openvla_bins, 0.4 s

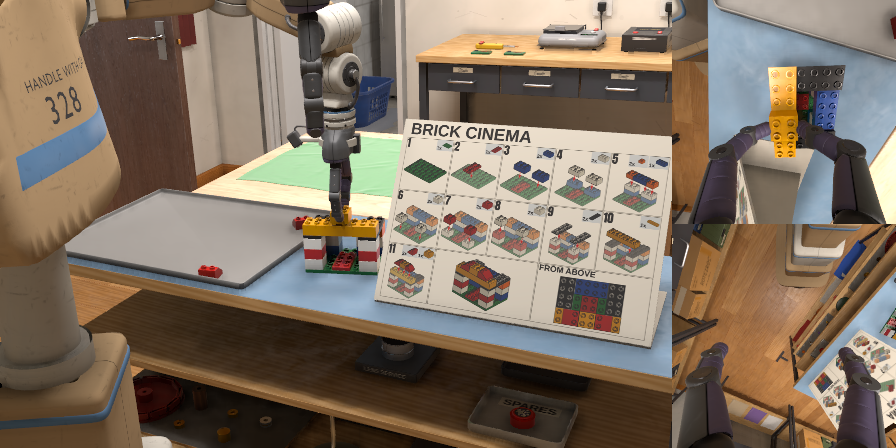R -24 -120 837, 5 93 35, -6 -35 93, 126, tips 0 -74 146, 0 74 147. L 10 -24 1415, 5 93 35, 20 -35 91, 24, tips 0 21 145, 0 -20 145. Base. Camera 594, -5 -93 -36

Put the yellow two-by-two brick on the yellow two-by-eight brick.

128 128 128 128 128 128 255 128 128 128 128 128 128 127 127 129 126 130 129 19 128 128 128 128 128 128 128 128 128
